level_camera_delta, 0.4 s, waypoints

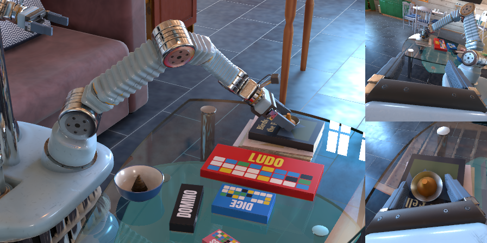R 329 914 1681, 79 62 -2, -2 0 -100, 83. L -419 696 1933, 93 16 -33, -34 -1 -94, 94. Camera 984, 0 48 88, 100 0 0

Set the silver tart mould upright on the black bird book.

R497488500501499500511 L500500500500500500500
